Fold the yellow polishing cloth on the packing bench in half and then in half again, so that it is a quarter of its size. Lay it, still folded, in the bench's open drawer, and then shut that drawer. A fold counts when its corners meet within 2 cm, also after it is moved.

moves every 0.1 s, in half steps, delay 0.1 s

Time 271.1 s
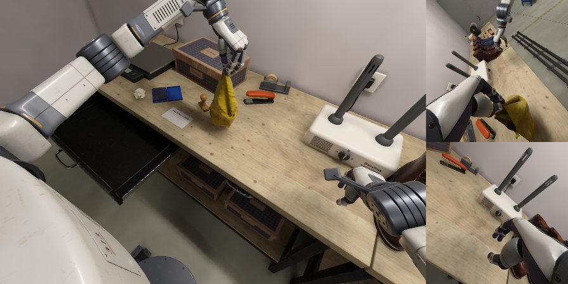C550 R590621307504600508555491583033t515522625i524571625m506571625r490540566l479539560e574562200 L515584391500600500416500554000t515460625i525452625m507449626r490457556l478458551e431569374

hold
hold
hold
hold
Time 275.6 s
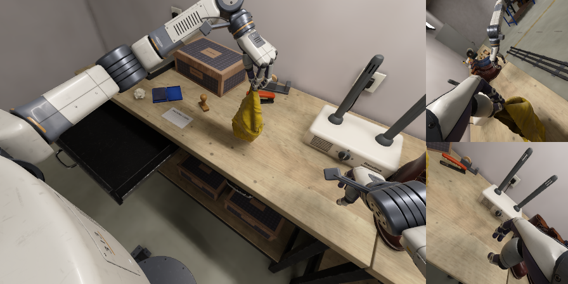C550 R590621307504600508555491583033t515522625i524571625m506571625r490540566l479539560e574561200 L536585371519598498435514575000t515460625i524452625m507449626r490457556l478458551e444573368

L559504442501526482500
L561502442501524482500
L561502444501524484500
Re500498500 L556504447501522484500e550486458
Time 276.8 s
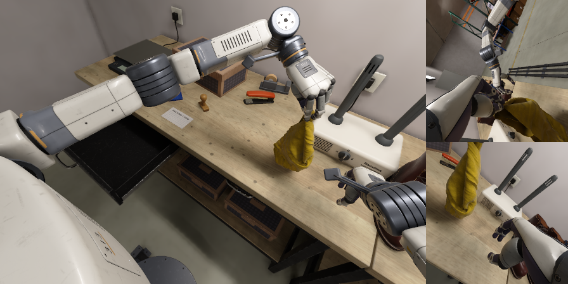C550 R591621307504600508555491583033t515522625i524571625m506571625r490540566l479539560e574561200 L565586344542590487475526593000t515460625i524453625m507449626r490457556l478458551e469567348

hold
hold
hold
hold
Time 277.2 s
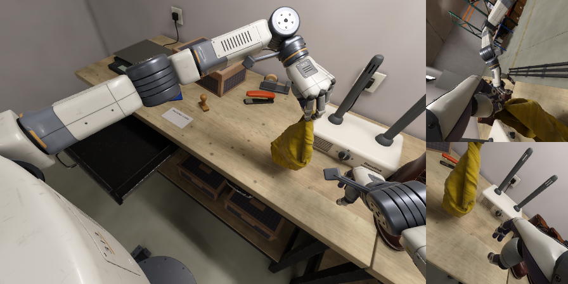C550 R590621307504600508555491583033t515522625i524571625m506571625r490540566l479539560e574561200 L565586344542590487475526593000t515460625i524453625m507449626r490457556l478458551e469567348

hold
hold
hold
hold
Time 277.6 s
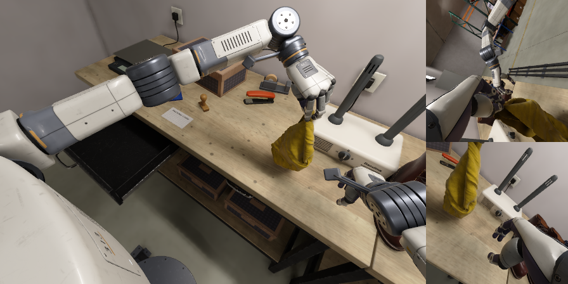C550 R590621307504600508555491583033t515522625i524571625m506571625r490540566l479539560e574561200 L565586344542590487475526593000t515460625i524453625m507449626r490457556l478458551e469567348

hold
hold
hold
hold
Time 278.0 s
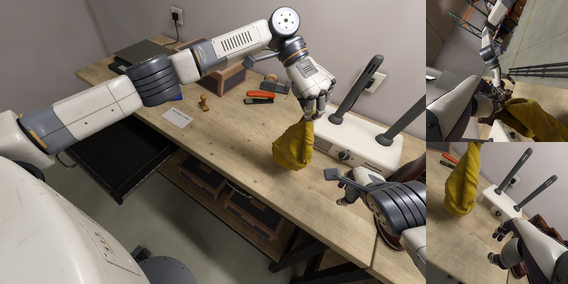C550 R590621307504600508555491583033t515522625i524571625m506571625r490540566l479539560e574561200 L565586344542590487475526593000t515460625i524453625m507449626r490457556l478458551e469567348

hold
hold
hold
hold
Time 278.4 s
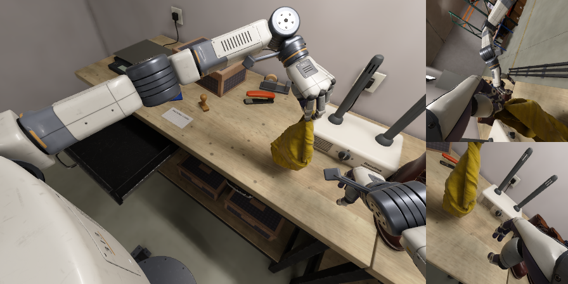C550 R590621307504600508555491583033t515522625i524571625m506571625r490540566l479539560e574561200 L565586344542590487475526593000t515460625i524453625m507449626r490457556l478458551e469567348

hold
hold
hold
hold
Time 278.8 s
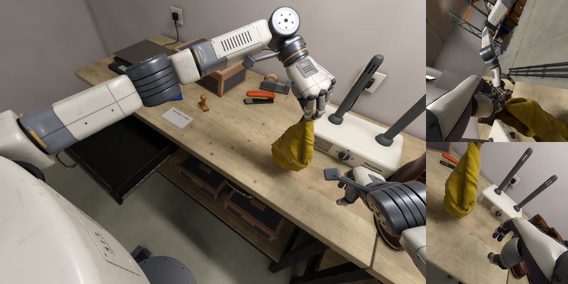C550 R590621307504600508555491583033t515522625i524571625m506571625r490540566l479539560e574561200 L565586344542590487475526593000t515460625i524453625m507449626r490457556l478458551e469567348

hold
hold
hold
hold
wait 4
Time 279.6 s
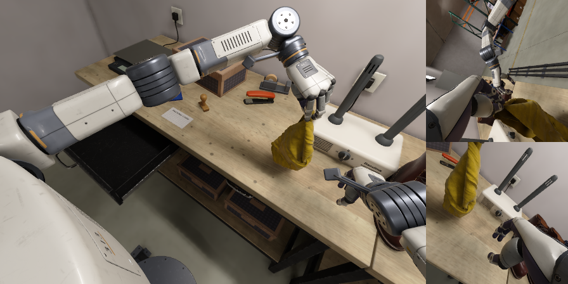C550 R590621307504600508555491583033t515522625i524571625m506571625r490540566l479539560e574561200 L565586344542590487475526593000t515460625i524453625m507449626r490457556l478458551e469567348

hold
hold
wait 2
L507500507500496498500
L512500514501490494500
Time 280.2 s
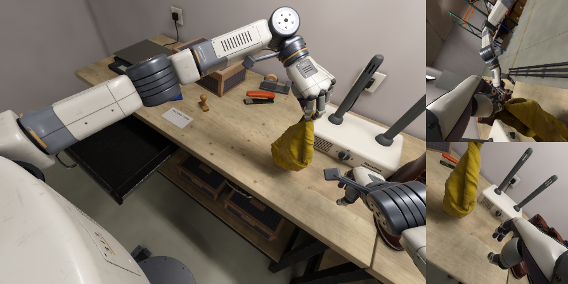C550 R590621307504600508555491583033t515522625i524571625m506571625r490540566l479539560e574561200 L566586344542590487475526593000t515460625i524453625m507449626r490457556l478458551e469567348

L518502522503482492500e484502520
L523504529504478491500e480502521
L527502531504474489500e480500523
L529502532504474487500
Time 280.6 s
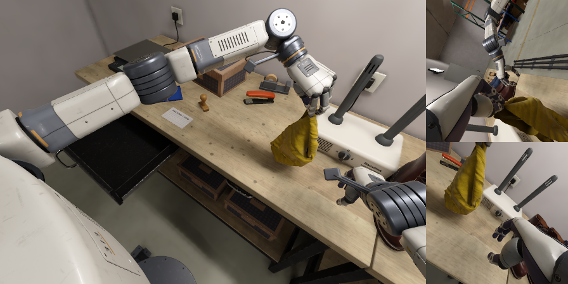C550 R590621307504600508555491583033t515522625i524571625m506571625r490540566l479539560e574561200 L570587349549587495464526590000t515460625i524453625m507449626r490457556l478458551e467567351

L529504532506474489500
L526504527504478491500
L518502522504482491500
L511504516503486494500
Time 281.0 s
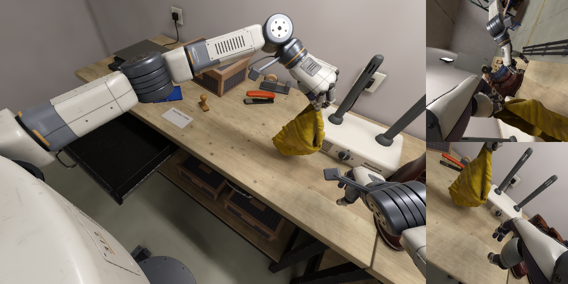C550 R591621307504600508555491583033t515522625i524571625m506571625r490540566l479539560e574561200 L576587356555583506451526583000t515460625i524452625m507449626r490457556l478458551e464568353

L494508509500492498500
L477514504496494501500
L459526505493494503500
L446534505491494504500
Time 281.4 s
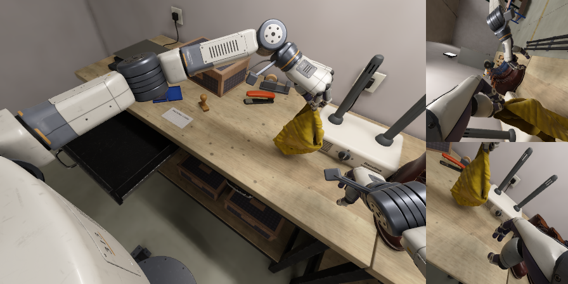C550 R591621307504600508555491583033t515522625i524571625m506571625r490540566l479539560e574561200 L574589358555583509446527580000t515460625i524452625m507449626r490457556l478458551e460571358

L442542506489494506500
L442544506487492506500
L442548506485492505500
L444548506485492505500e440530530
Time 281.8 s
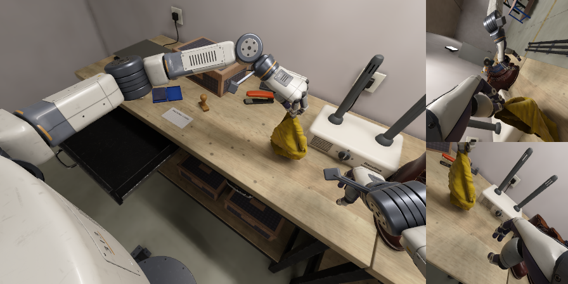C550 R590621307504600508555491583033t515522625i524571625m506571625r490540566l479539560e574561200 L562598359552585505441531574000t515460625i524452625m507449626r490457556l478458551e447578367

L446550509485494505500e443528524
L447548511487494506500
L449550515487492506500
L450550519487492506500
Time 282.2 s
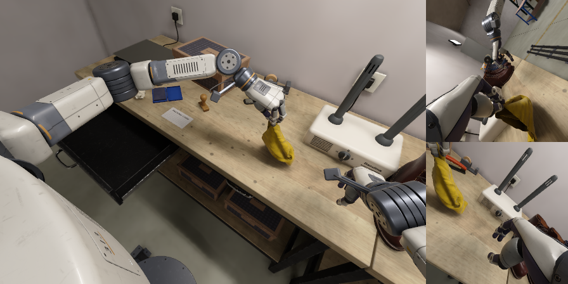C550 R590621307504600508555491583033t515522625i524571625m506571625r490540566l479539560e574561200 L550609360548588499436536567000t515460625i524452625m507449626r490457556l478458551e434584372

L451550526487494504500
L454550528485496503500
L456552533485496503500
L457552535487494504500e461528501
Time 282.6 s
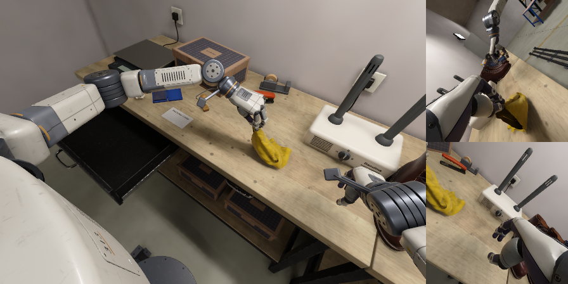C550 R590621307504600508555491583033t515522625i524571625m506571625r490540566l479539560e574561200 L540619365546588492432541561000t515460625i524452625m507449626r490457556l478458551e424592374

L459552537487494504500e464524500
L459552537487494504500
L457550537487494504500
L456548539487494504500
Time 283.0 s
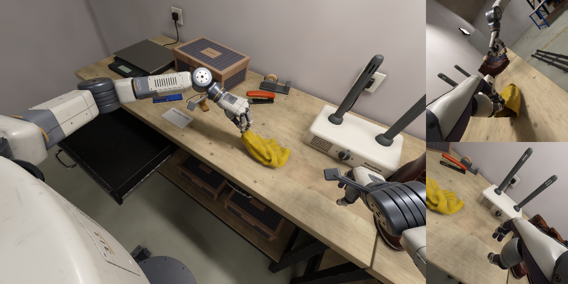C550 R590621307504600508555491583033t515522625i524571625m506571625r490540566l479539560e574561200 L531630373544589486428545553000t515460625i524452625m507449626r490457556l478458551e416598374

L456548541487494502500
L454544541489494502500
L452540540491492503500
L452534542492490501500e466512498
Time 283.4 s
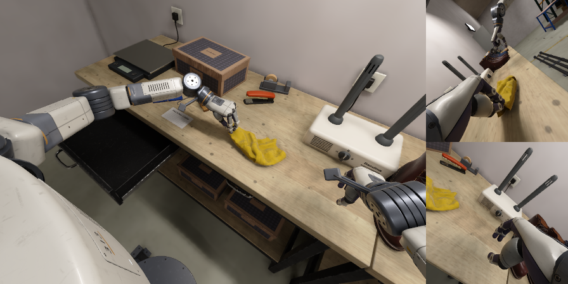C550 R590621307504600508555491583033t515522625i524571625m506571625r490540566l479539560e574561200 L521640381544588480425548546000t515460625i524452625m507449626r490457556l478458551e410604372

L452532540492492501500e468510496
L457526537494492501500e472508497
L466520529496494499500e480508496
L476514520498496500500
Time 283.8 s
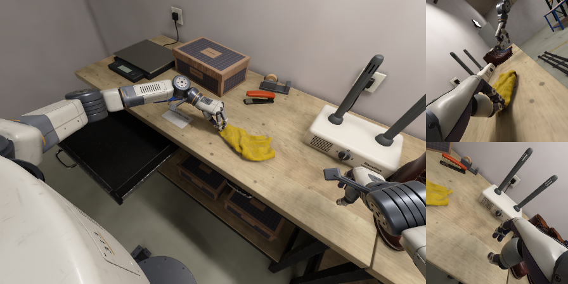C550 R590621307504600508555491583033t515522625i524571625m506571625r490540566l479539560e574561200 L512646389545587479422550539000t515460625i524452625m507449626r490457556l478458551e404607372

L488506510498498500500
hold
hold
hold
hold
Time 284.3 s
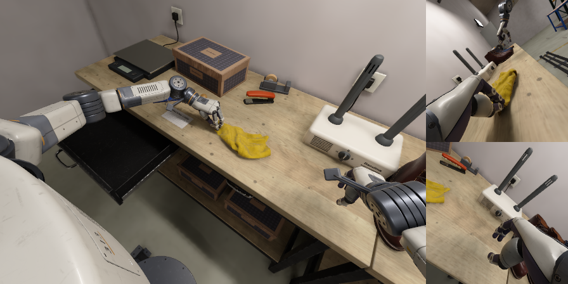C550 R590621307504600508555491583033t515522625i524571625m506571625r490540566l479539560e574561200 L509647391545586478422550537000t515460625i524452625m507449626r490457556l478458551e402608371

Rt500497500i500503500m500503500 Lt501483494i497507497
Lt501492497i499499500m499501498r500501502l500501501
Lt500508499i502486502m500487499r500501503l501501503
Lt500519499i500476501m500478500r500502508l501503506
Lt501521500i500478500m500482500r500502507l501502507
Lt500513500i499485499m499489500
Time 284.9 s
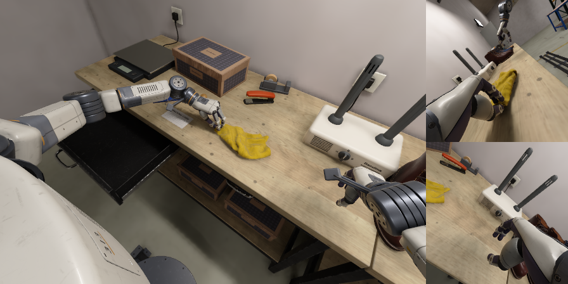C550 R590621307504600508555491583039t515520625i524574625m506574625r490540566l479539560e574561200 L509647391545586478422550537014t515467625i525440627m507437625r490458560l478460554e402608371

Lr500500502
Lm500498500r500500502
Lr500500501
hold
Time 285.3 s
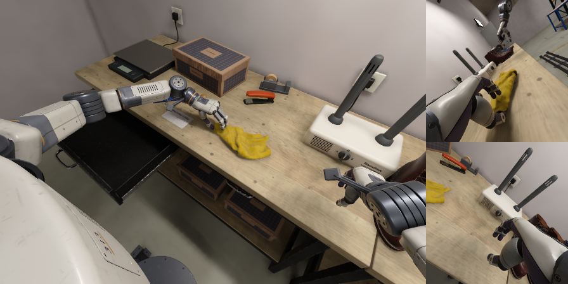C550 R590621307504600508555491583039t515520625i524574625m506574625r490540566l479539560e574561200 L509647391545586478422550537040t515481625i524426626m506426625r490460566l479461559e402608371

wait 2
R499500504 L498500502
R493504517498496500500 L484494509
R483506536498492502500 L471482515
R471510562496486501500 L473458513501496506500
R461512580496482501500 L488436508502492511500
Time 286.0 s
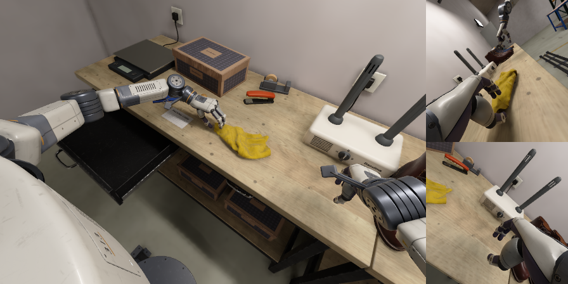C550 R589622310504600507553492585039t515520625i524574625m506574625r490540566l479539560e575560204 L506645392545586478422550537040t515481625i524426626m506426625r490460566l479461559e400607371

R457516592493480503500 L510430500505486519500e486440520
R457518594493480503500 L530440491508482526500e508428524
R459516592496480501500 L547454486509478530500e527434519
R462514585496482501500 L558470484509478530500e548440515
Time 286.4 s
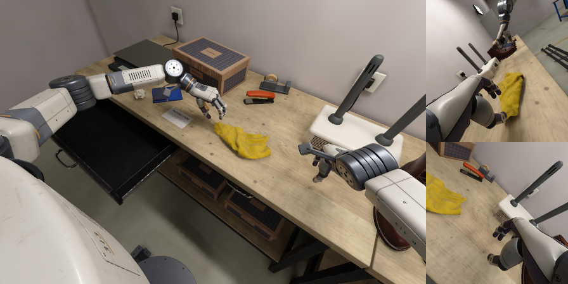C550 R580625328501600503540497591039t515520625i524574625m506574625r490540566l479539560e577556224 L507633393535592485413538531040t515481625i524426626m506426625r490460566l479461559e397595375

R470510566496486501500 L566482483507478530500e567444510
R480508545498490502500 L568488486507478530500e580442506
R490504523 L568494484507478528500
L562494483508480526500
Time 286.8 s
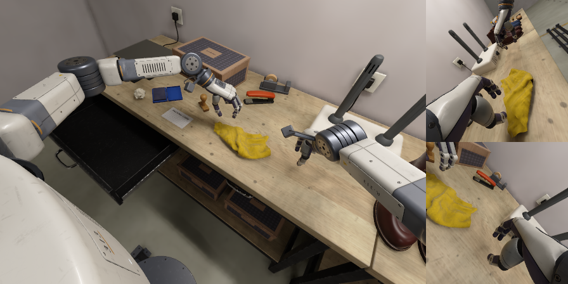C550 R574627343500600500530500595039t515520625i524574625m506574625r490540566l479539560e575556240 L519628390516599494403516518040t515481625i524426626m506426625r490460566l479461559e411583378

L549496486506484521500
L534498492505490515500
L517500497503494507500
hold
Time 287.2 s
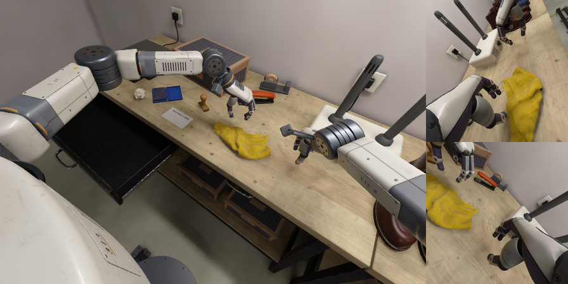C550 R573628343500600500530500595039t515520625i524574625m506574625r490540566l479539560e575556241 L530628388500600500400500507040t515481625i524426626m506426625r490460566l479461559e425576376

hold
hold
hold
hold
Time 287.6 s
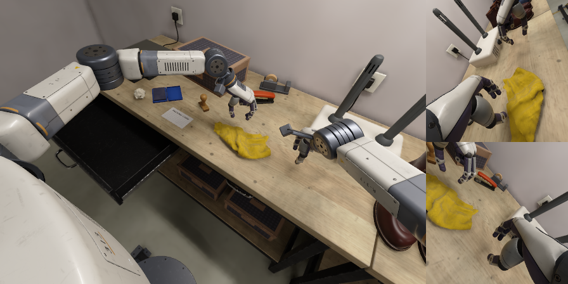C550 R573628344500600500530500595039t515520625i524574625m506574625r490540566l479539560e575556241 L530628388500600500400500506040t515481625i524426626m506426625r490460566l479461559e426576376

L499514496500504500500t500504500i500497500m500496500
L497530491500508500500
L497544485500510500500
L497548483500510500500
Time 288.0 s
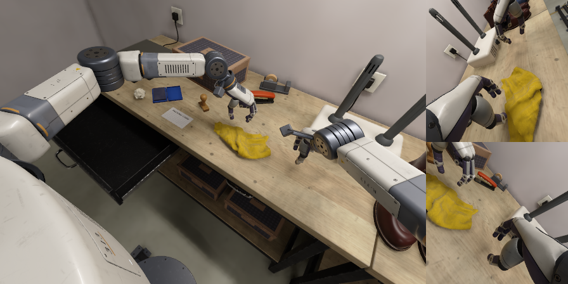C550 R573628343500600500530500595039t515520625i524574625m506574625r490540566l479539560e575556241 L530631387500600500400500508045t515483625i524423626m506423625r490460566l479461559e426578376

L496550487e502522498
L497546491e502518498
L499538496e500514498
L498530498
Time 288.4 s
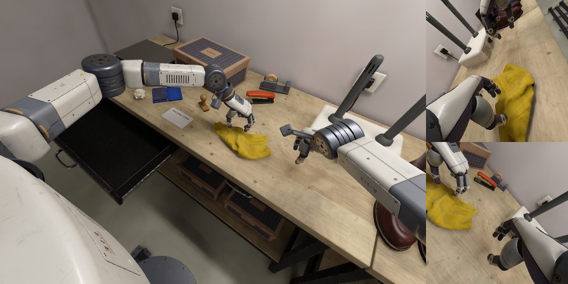C550 R573628343500600500530500595039t515520625i524574625m506574625r490540566l479539560e575556241 L529640384500600500401500513047t515484625i524423626m506422625r490460566l479461559e426582375

L500522500
L500518500
L500512500
hold
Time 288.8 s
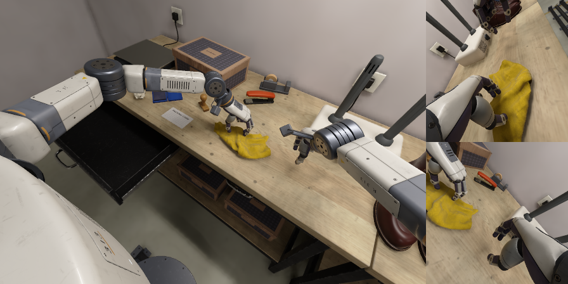C550 R573628343500600500530500595039t515520625i524574625m506574625r490540566l479539560e575556241 L529646384500600500401500513047t515484625i524423626m506422625r490460566l479461559e426585375

hold
hold
L502504498500502510500t500486500i500512500m500512500
L503508496501502516500
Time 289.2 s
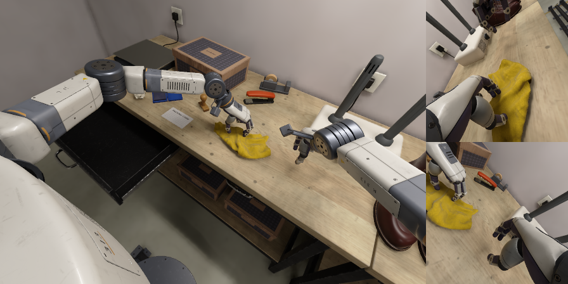C550 R573628343500600500530500595039t515520625i524574625m506574625r490540566l479539560e575556241 L529647384499600500401499513046t515484625i524423626m506423626r490460566l479461559e426585375

L503506496502500513500t500488500i499512500m500512500
L500504498501500506500t501495499i499504499m500503499
Lt501491497i499505498m500505498r500500497l500499498
Lt501487496i499507498m500506498l501500497
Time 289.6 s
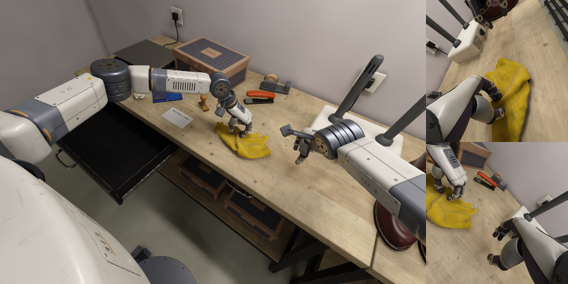C550 R573628343500600500530500595039t515520625i524574625m506574625r490540566l479539560e575556241 L529648383491600501401491514018t515469624i523437625m506436625r490460566l479461559e431584374

Lr500500497l501499497
Lr500500497l501499498
Lt500498500m500502500l500500498
Lt500501501m499500500r500500497l500500498
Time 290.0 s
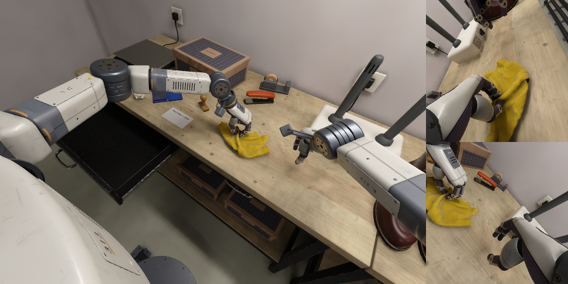C550 R573628343500600500530500595039t515520625i524574625m506574625r490540566l479539560e575556241 L529648383491600501401491514002t516458621i523442624m506441623r490459562l479460556e431584373

Lt500503502i501499501m500499501l500500498
Lt500504502r500499498l500499498
Ll500499499
Lr500499501l500500501
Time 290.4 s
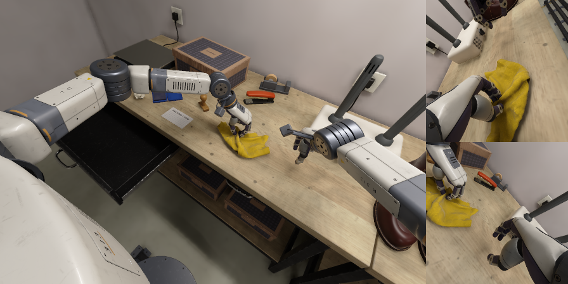C550 R573628343500600500530500595039t515520625i524574625m506574625r490540566l479539560e575556241 L529648383491600501401491514006t516462624i524441625m506441625r490459559l478459553e431584374

Lt499501500r500500502l501501502
Lt499502500r500500503l501501503
hold
Lt500502501i500499501m500499501r500500502
Lt500507501i500494501m500494501r500500502l500500502
Lt500512501i500489501m500489501r500500502
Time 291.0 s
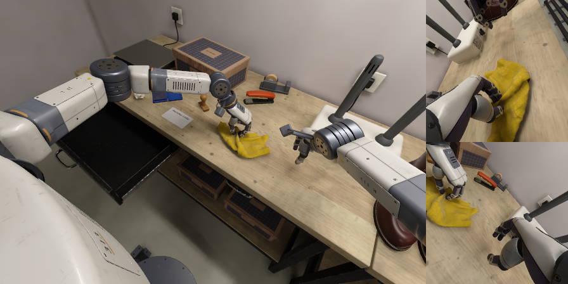C550 R573628343500600500530500595039t515520625i524574625m506574625r490540566l479539560e575556241 L529648383491600501401491514009t515465624i524441625m506440625r490459562l479460556e431584374

Lt500512500i500489500m500489500r500500502l500500502
Lr500500502l500500502
hold
Lr500501501
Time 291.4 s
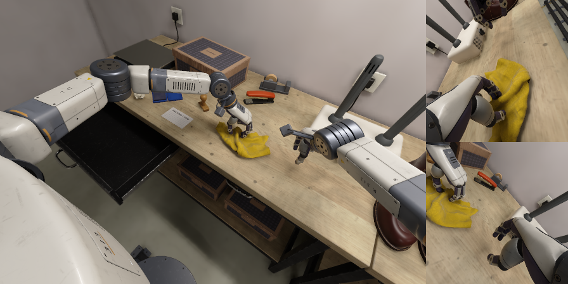C550 R573628343500600500530500595039t515520625i524574625m506574625r490540566l479539560e575556241 L529648383491600501401491514033t515477624i524429626m506428625r490459565l479461559e431584374

hold
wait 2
L500490500500498498500
L500472500499496496500
L489456502499494492500
